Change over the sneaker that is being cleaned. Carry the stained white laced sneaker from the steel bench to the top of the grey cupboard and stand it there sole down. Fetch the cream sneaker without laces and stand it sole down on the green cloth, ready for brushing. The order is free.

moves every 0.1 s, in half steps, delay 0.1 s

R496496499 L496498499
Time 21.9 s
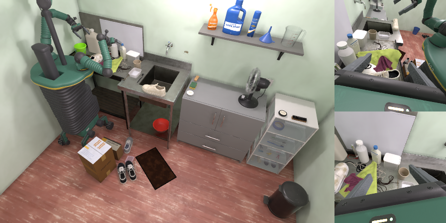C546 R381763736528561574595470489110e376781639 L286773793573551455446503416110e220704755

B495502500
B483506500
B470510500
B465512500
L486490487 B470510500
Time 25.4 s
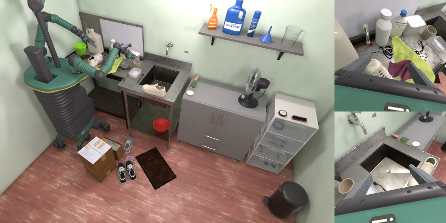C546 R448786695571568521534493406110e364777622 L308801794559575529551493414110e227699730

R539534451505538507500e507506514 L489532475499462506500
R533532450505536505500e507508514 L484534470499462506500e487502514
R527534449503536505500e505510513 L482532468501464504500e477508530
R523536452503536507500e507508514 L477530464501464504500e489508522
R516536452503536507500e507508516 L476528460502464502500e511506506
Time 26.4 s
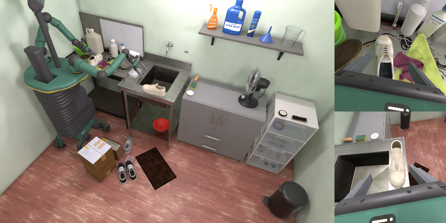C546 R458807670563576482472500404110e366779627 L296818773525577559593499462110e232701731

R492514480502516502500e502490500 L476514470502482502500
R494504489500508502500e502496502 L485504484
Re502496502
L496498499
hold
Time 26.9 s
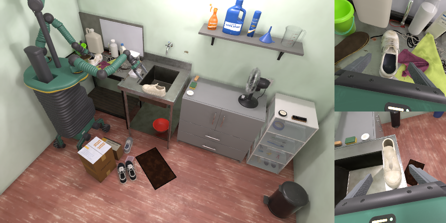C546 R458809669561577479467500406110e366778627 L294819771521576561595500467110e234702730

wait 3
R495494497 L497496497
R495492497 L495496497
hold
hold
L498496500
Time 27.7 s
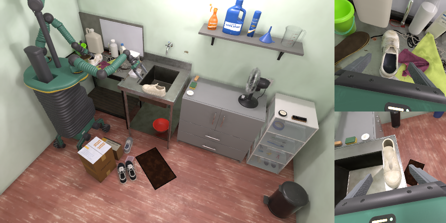C546 R457808668561577479467500405110e366777626 L293819770521577561595500467110e234702730

hold
R500500498 L498500502
R509510496500502500500 L501514513500498500500
R521526490 L504532528500494500500
R535544487500504498500e505520515 L509550543500492500500
R547558483500504498500e508524522 L511560552500492500500
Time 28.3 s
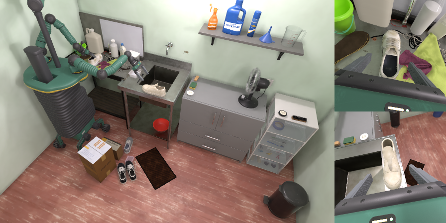C546 R463816666560577478465500406110e367779628 L295827777518577562596500472110e239708736

R553566481500504500500e508524528 L512558548500494500500
R554566479500504500500 L508546539500496500500
R552566478500504498500e510508531 L506536530
R550558478e511504533 L503530525
R541546482500502498500 L504526521
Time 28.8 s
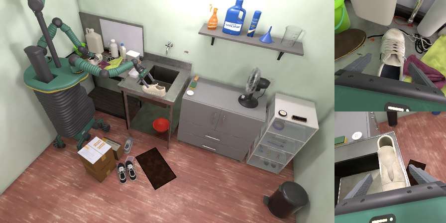C546 R477832661559577476462500407110e370782636 L298838786516577562597501474110e245719746

R530538486502502498500 L502520519
R523530489 L500510510
R521524490500500498500
R518522492 L498496498
R514518491
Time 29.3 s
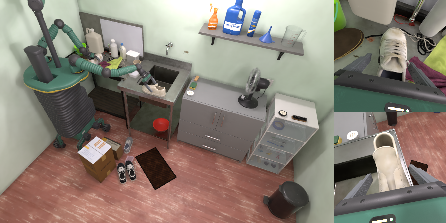C546 R484841659559577475461500408110e372784643 L298841789516577562597500474110e246722748

R505508495
R498500498
hold
hold
R496494499500500500460 L496496499500500498460
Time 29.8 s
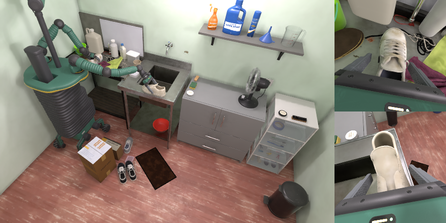C546 R485843658559577475461500408110e372784645 L298841789516577562597500474110e246722748

R498496500500500500460 L498498500500500498460
R498496500500500500460 L498498500500500500460
R496494499500500500460 L498498498500500500460
R496494501500500498460 L494498501502498500460
R496494499500500498490 L496498501500498500490
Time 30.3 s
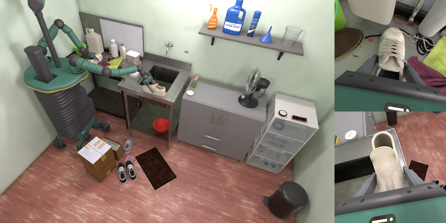C546 R485843658559577475461500408072e372784645 L299841789517577562597500474072e246722748

R496494499500500500490 L496496501500500500490
R496482499500498500490 L496486499500500500490
R496462501500496500490e503492497 L496468499500500500490
R496432499500494500490e501480488 L496444499500500500490
R494406499500492500500e501464484 L492422498
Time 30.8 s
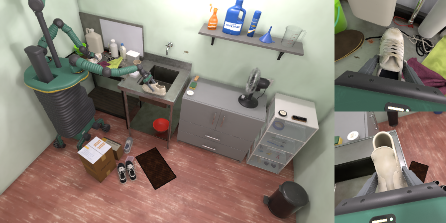C546 R486837659560577477464500407070e372782643 L299836789516577561597500474069e243718745

R489390504500488498500e503458478 L483408504
R479386514500486498500e498458473 L473406513502504498500
R462398533500480500500e491466465 L465420521502512498500
R444418553500474500500e488478461 L462438527502524498500
R428446568500470500500e483498457 L457452530502532500500
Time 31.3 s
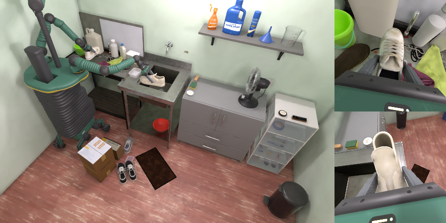C546 R479812665563576486479500402069e370773633 L293816793523577560594500465069e229703736

R418472578502470500500e485504464 L450460532502534500500
R415490582502470502500e484512470 L446468531502532500500
R415494582500472502500e486516479 L449476528502528500500
R413498582500472500500e491516486 L458482524500522500500
R413498584502472500500e494512490 L468486518500516498500
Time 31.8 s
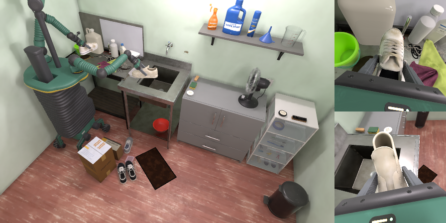C546 R456809688565576505508500400070e366775625 L280809801539577551580500440069e215698733

R413498582502472502500e497508495 L479490510502508498500
R413498582502472502500e501508504 L489492502
R413498584502472502500e503508507
R411498583500472500500e506504511
R411498583500472500500e507504514
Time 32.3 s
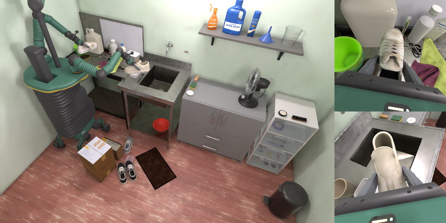C546 R434809710562576520532499405070e366777625 L279809802540576551578500438069e211698733

R411496583502472500500e510502521
R411496583502472502500e513504527
R409496583500472502500e516502532
R411496581500472500500e516500538 L497496497
R411496579500472500500e516504540
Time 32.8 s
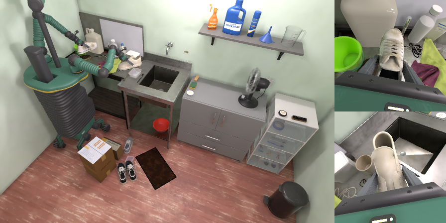C546 R414809730555577533552500415070e369777632 L279809802540576551578500438069e211698733

R411494579502472500500e515500542
R409494579502472500500e516498550
R409494579500472500500e517496555
R409494579500472500500e516496561
R409494579500472500500e513498562
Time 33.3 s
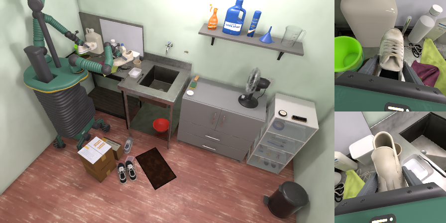C546 R390809754544577547573500432070e374776646 L279809802540576551578500438069e211698734

R409494579502472500500e510496568 Le504500499
R410496577502472500500e508498567
R410498577500472500500e505498573
R417506572500472500500e500504567
R425522564500470500500e497512553
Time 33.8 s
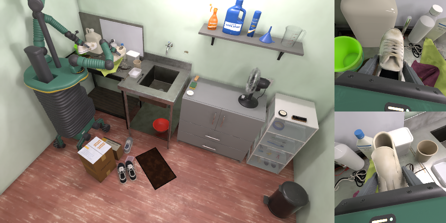C546 R370810773532577555587500451070e375776664 L279808802540576551578500438069e212698733

R438538550502474500500e494524538
R456548534502482500500e493530525
R471554518502488500500e494532511
R482560508500492500500e494536501
R489556502500494500500e495532495
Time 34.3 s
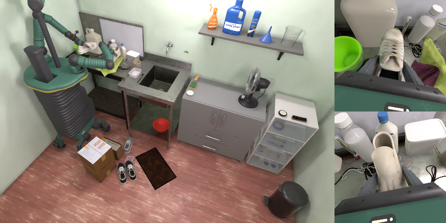C546 R359824782523577560594500465070e374783670 L279809802540576551578500438069e212698733

R494544499500494500500e496524491
R497526497e497518493
R497508497
R498498498500500500500
hold
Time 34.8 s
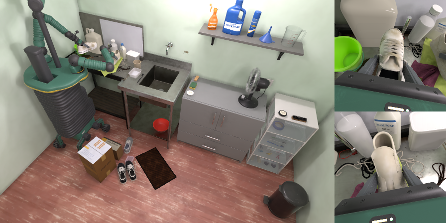C546 R359832783521577561595500468070e373787669 L279809802540576551578500438069e212698733

hold
R497494497
R497498497
R497504497
R497506497
R497506497
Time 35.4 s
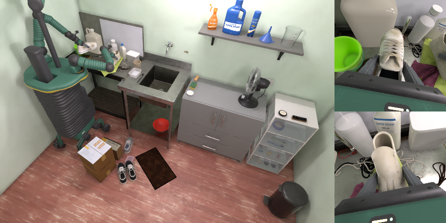C546 R359834782521577561595500468070e373788669 L279809802540576551578500438069e212698733

R497506497
R498506498
R498506498
R497506497
R497508497
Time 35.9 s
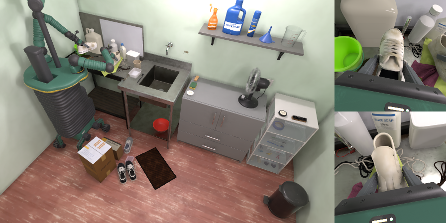C546 R359836782521577561595500468070e373789668 L279809802540576551578500438069e212698733

R497508497
R497508497e496514499
R497508497
R497494497
hold
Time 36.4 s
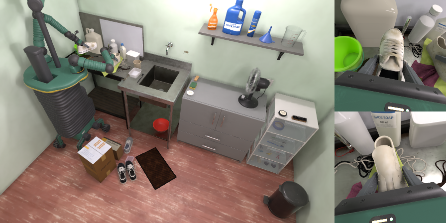C546 R359837782521577561595500468069e372790668 L279809802540576551578500438069e212698733

hold
hold
hold
hold
hold
R498496498500500500540
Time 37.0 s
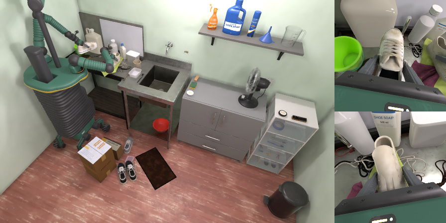C546 R359837782521577561595500468069e373790668 L279809802540576551578500438069e212698733

R498496498500500500540
R498496498500500500537
hold
hold
hold
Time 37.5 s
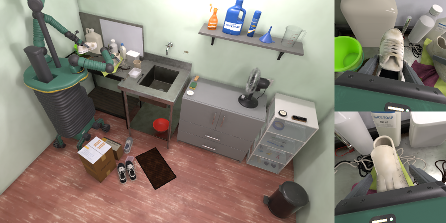C546 R359837782521577561595500468110e373790668 L279809802540576551578500438069e212698733

R495490495
R492476488
R491456478
R487438466
R485424458e509464477
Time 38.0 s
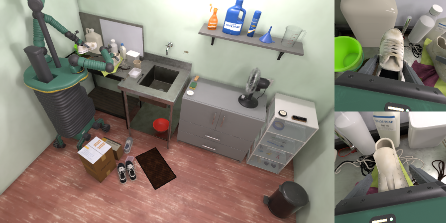C546 R358830778521577561595500468110e374785665 L279809802540576551578500438069e212698733

R483416453e507466475
R483414455e507462479
R485420458
R485434466
R489452473500500500500
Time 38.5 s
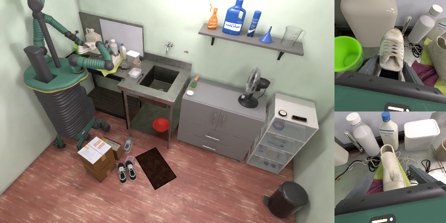C546 R354810768521577561595500468110e376775659 L279809802540576551578500438069e212698733

R491468484
hold
hold
R498496498
Re500508502
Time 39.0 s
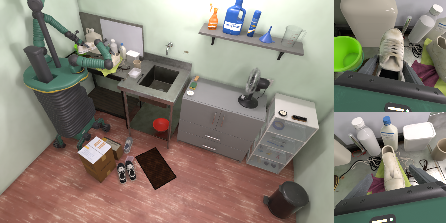C546 R353806766521577561595500468110e376772658 L279809802540576551578500438069e212698733

hold
hold
R511494496500506500500
R526492493500514500500
R544488487500524500500e501492494
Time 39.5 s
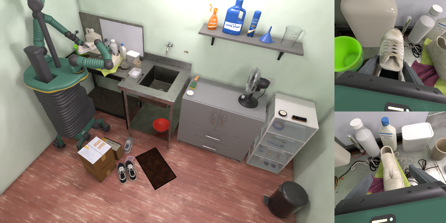C546 R356806765523577560593500463110e376772657 L279809802540576551578500438069e212698733

R556488479500532498500e502492492
R563486473500536498500e499488496
R566486469500538500500e499488494 Le502500502
R563486464500538500500e500488492
R562486460500538500500e500488492 L497496497
